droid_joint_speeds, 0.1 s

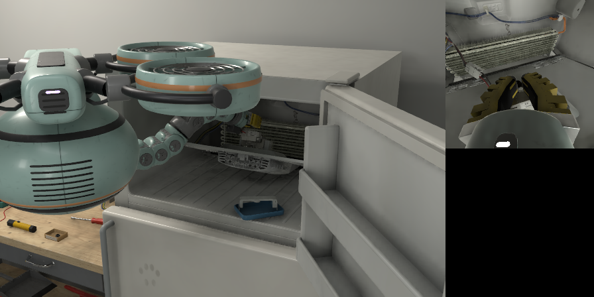R joints 86 20 -4 19 14 -24 158, 408 -601 208, 42 -80 -42, -86 -50 11, 9. Torso joints 962. Camera -1150 -20 648, 91 -28 -30, -29 -96 -1

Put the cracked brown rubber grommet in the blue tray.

[-0.02, 0.12, 0.00, -0.18, 0.00, 0.05, -0.05, 0.71, 0.000]
